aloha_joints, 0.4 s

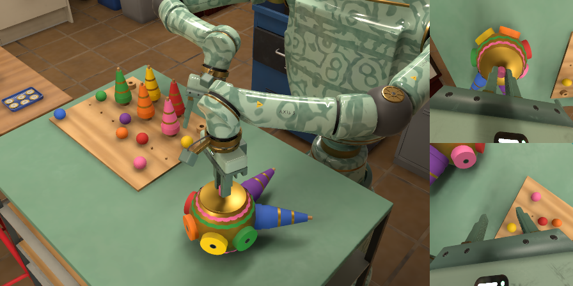R joints 76 52 -81 132 82 -102 -112, 439 -179 986, 45 6 -89, 62 -74 27, 62. L joints 90 4 -80 57 117 -115 71, 573 24 1015, 1 -1 -100, -33 -94 0, 16. Torso joints 354. Base. Camera 1050 468 1700, -54 -53 -65, -69 72 -2
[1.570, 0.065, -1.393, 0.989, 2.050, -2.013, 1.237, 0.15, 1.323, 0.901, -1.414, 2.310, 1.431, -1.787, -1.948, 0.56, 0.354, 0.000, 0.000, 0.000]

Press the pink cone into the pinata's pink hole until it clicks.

[1.546, 0.063, -1.340, 0.995, 2.023, -2.055, 0.895, 0.00, 1.512, 0.986, -1.481, 2.083, 2.029, -2.067, -2.338, 0.56, 0.355, 0.000, 0.000, 0.000]
